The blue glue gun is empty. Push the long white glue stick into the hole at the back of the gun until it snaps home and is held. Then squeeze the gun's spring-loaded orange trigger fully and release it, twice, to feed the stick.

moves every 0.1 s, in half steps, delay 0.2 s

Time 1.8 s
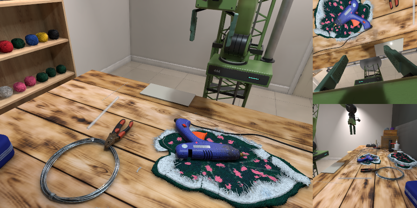C532 R544544408500600500410500543104e592418493

hold
B500495494
B500484479
B500472462
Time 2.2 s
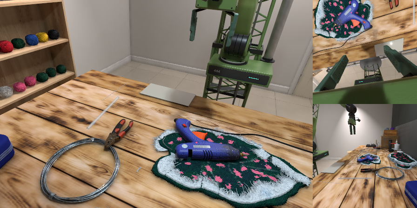C532 R543544409500600500410500544104e591418493

B501466453
B502469458
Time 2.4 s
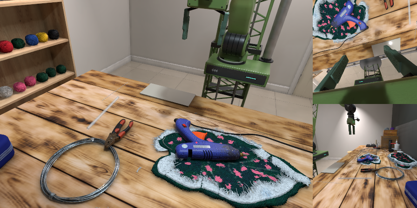C532 R530544416500600500413500548104e583418498

B502481474
hold
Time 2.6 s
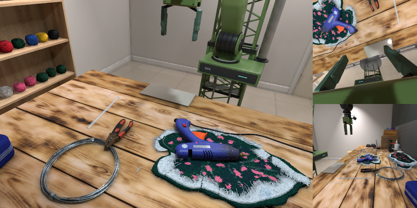C532 R513544426500600500416500554104e572418504

hold
hold
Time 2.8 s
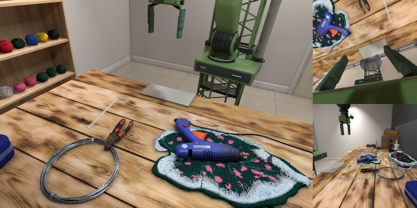C532 R509544429500600500417500556104e569418506

hold
hold
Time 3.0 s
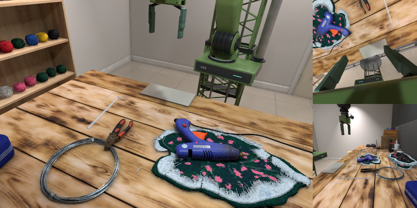C532 R510544429500600500417500556104e570418505

R482520503500498500460
R462542503500494500460
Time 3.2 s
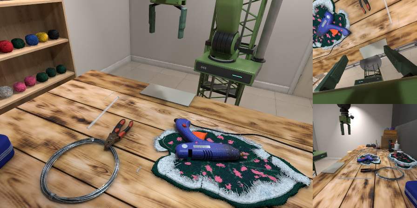C532 R510544428500600500417500556104e570418505

R444564503500492500460
R437572505500492500460
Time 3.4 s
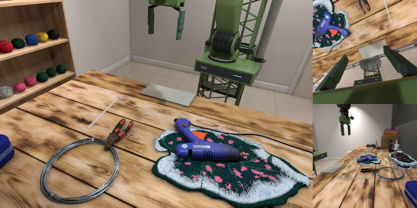C532 R506548429500600500416500554091e566420503

R429578504500492500500
R429578504500490500500
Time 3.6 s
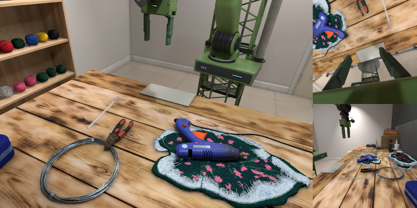C532 R499556429500600500414500551063e560423499

R429578506500490502500
R429578506500490502500
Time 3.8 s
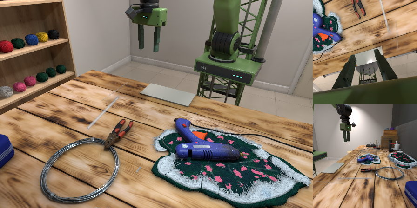C532 R491564430501600500412500548051e552427495

R429580506500490500500
R429578506500490500500
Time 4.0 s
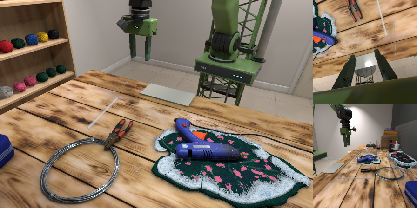C532 R484573430500600500411500545051e544432491

R429578504500490502500
R431578504500490502500
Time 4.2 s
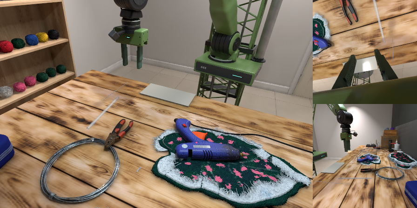C532 R476582431501600500409500541051e536438487

R431578506500492500500
R431576504498492500500
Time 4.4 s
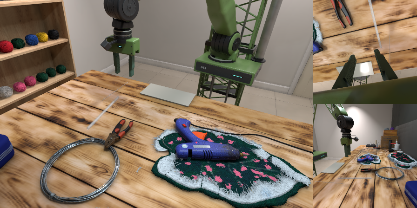C532 R469590431500600500407500538051e528444484

R441566505500492502500
R453552504500494502500
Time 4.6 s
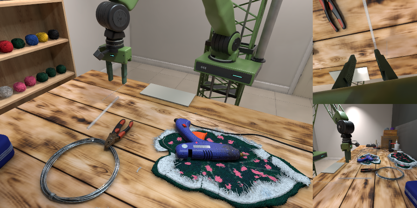C532 R461598432501600500406501535051e521450482

R468534501500496502500
R480520502
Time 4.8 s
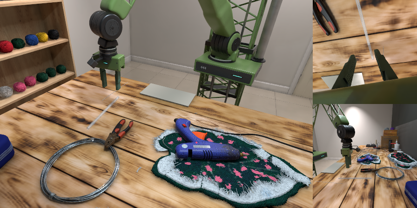C532 R456604432500600500405500533051e515455480

R492508501500498500500
R498502500
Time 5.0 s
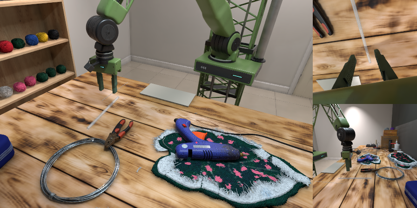C532 R453607432500600500405500532051e513457480

hold
hold
